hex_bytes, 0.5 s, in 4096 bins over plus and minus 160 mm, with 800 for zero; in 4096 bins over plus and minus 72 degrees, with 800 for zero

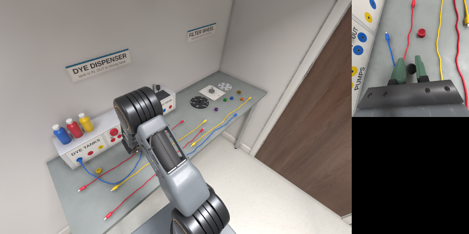R -115 689 539, 41 64 65, 84 2 -55, 24. Base. Camera 747, 0 70 72, 100 0 0

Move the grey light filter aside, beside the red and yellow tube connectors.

CD4987AE87FB8067F7C81800800800
